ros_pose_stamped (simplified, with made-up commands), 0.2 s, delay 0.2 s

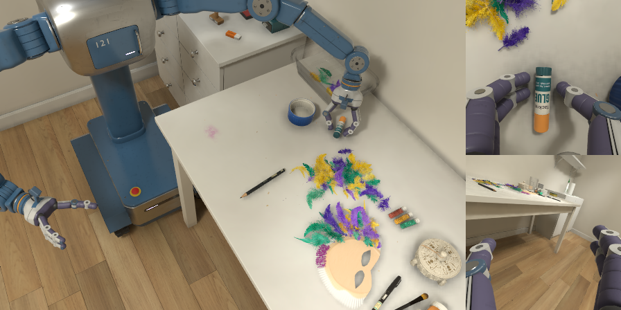R 564 -302 22, 75 65 -6, 64 -71 30, 126, tips 0 -74 146, 12 73 147, -12 73 147. L 644 546 19, 27 -23 -93, -82 -57 -9, 34, tips 0 26 145, 12 -25 146, -12 -25 146. Camera 1190 -192 1022, -50 31 -81, 50 87 2
right_pose: {position: {x: 0.5644, y: -0.3019, z: 0.0225}, orientation: {x: -0.634, y: -0.355, z: -0.673, w: 0.139}}
right_gripper: {position: 0.1261}
right_thumb: {thumb_x: 0.0000, thumb_y: -0.0739, thumb_z: 0.1457}
right_index: {index_x: 0.0115, index_y: 0.0726, index_z: 0.1469}
right_middle: {middle_x: -0.0115, middle_y: 0.0726, middle_z: 0.1469}
left_pose: {position: {x: 0.6441, y: 0.5456, z: 0.0194}, orientation: {x: 0.869, y: -0.461, z: 0.176, w: 0.041}}
left_gripper: {position: 0.0339}
left_thumb: {thumb_x: 0.0000, thumb_y: 0.0258, thumb_z: 0.1450}
left_index: {index_x: 0.0115, index_y: -0.0252, index_z: 0.1464}
left_middle: {middle_x: -0.0115, middle_y: -0.0252, middle_z: 0.1464}

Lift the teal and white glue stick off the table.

right_pose: {position: {x: 0.5650, y: -0.3012, z: 0.0220}, orientation: {x: -0.634, y: -0.355, z: -0.673, w: 0.140}}
right_gripper: {position: 0.0958}
right_thumb: {thumb_x: 0.0000, thumb_y: -0.0579, thumb_z: 0.1450}
right_index: {index_x: 0.0115, index_y: 0.0523, index_z: 0.1461}
right_middle: {middle_x: -0.0115, middle_y: 0.0523, middle_z: 0.1461}
left_pose: {position: {x: 0.6449, y: 0.5468, z: 0.0153}, orientation: {x: 0.869, y: -0.460, z: 0.176, w: 0.039}}
left_gripper: {position: 0.0200}
left_thumb: {thumb_x: 0.0000, thumb_y: 0.0201, thumb_z: 0.1454}
left_index: {index_x: 0.0115, index_y: -0.0168, index_z: 0.1464}
left_middle: {middle_x: -0.0115, middle_y: -0.0168, middle_z: 0.1464}
